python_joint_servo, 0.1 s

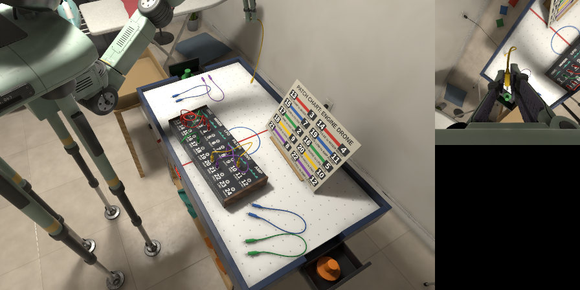R joints -5 121 87 38 73 106 36, 844 -200 1145, 16 -9 -98, -95 -29 -12, 11. Torso joints 610. Base. Camera -47 -790 1660, 47 41 -78, 66 -76 0
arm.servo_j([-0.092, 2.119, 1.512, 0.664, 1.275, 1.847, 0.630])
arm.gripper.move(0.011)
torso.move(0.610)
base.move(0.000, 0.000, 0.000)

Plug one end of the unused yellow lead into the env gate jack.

arm.servo_j([-0.100, 2.120, 1.508, 0.672, 1.272, 1.847, 0.629])
arm.gripper.move(0.008)
base.move(-0.003, 0.009, 0.000)
